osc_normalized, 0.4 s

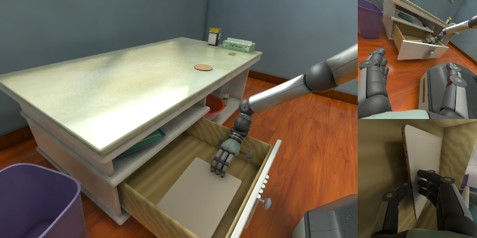R 289 -526 153, 66 45 -61, 50 35 80, 2, tips 0 -12 146, 23 8 144, 0 8 144, -23 8 144. L 405 83 356, 2 -98 -19, -94 -8 33, 126, tips 0 76 145, 23 -74 147, 0 -74 147, -23 -74 147. Camera 662 -60 765, -31 -78 -54, -94 33 5

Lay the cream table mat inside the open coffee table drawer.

[-0.001, -0.006, -0.018, 0.000, 0.000, 0.000, 1.00, 0.000, -0.008, 0.004, 0.000, 0.014, 0.022, 0.000, 0.015, 0.016, 0.000, 0.010, 0.012, 0.000, 0.000, 0.000, 0.000, 0.000, 0.000, -1.00, 0.000, 0.000, 0.000, 0.000, 0.000, 0.000, 0.000, 0.000, 0.000, 0.000, 0.000, 0.000]
